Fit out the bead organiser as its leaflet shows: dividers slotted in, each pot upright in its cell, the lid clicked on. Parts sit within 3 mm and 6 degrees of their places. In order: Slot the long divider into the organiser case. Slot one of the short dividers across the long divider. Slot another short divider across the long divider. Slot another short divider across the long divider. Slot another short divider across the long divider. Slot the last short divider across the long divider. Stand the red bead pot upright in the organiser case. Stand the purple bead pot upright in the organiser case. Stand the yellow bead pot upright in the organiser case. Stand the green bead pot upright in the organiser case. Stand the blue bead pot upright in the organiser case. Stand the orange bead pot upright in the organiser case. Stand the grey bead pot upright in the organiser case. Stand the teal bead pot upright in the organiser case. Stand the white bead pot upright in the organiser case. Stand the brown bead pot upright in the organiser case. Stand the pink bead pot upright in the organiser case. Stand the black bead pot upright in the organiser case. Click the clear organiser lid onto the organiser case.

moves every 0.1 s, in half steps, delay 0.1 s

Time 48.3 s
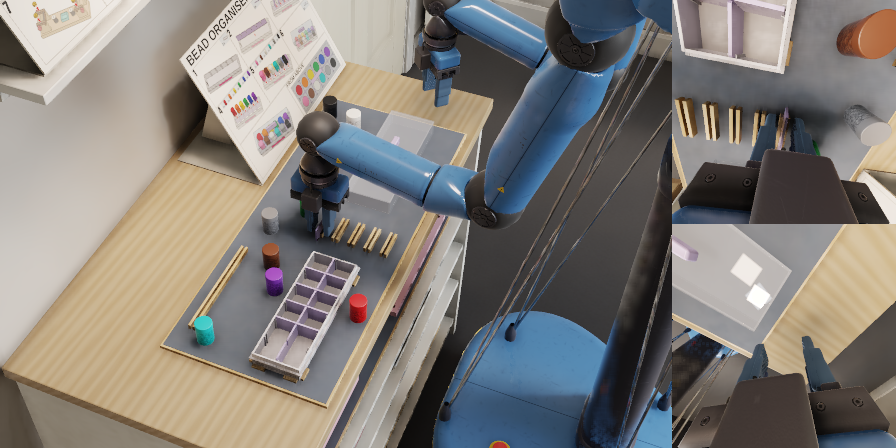C546 R543818646500600500464500593046e615775615 L485830564500600500408500540022e555772526

L500498500
hold
hold
L500496500
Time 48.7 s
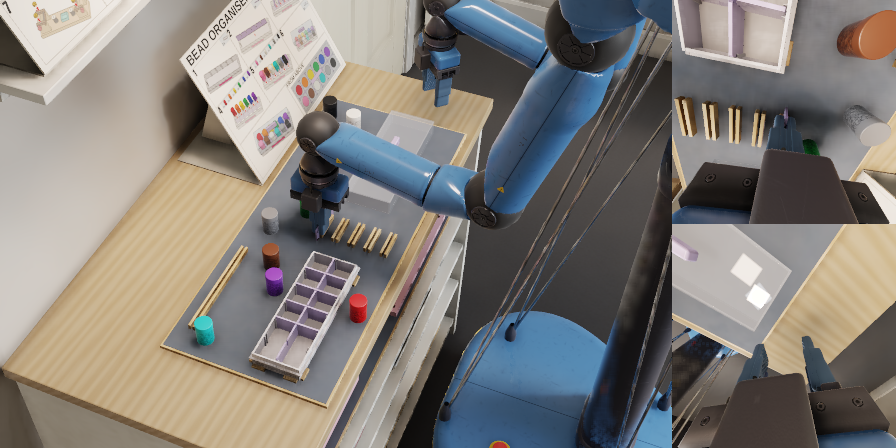C546 R543818646500600500464500593046e615775615 L484830564500600500408500540002e555772526

L500480500
L499458496500502500500
L495440480500506500500
L490434458500514498500
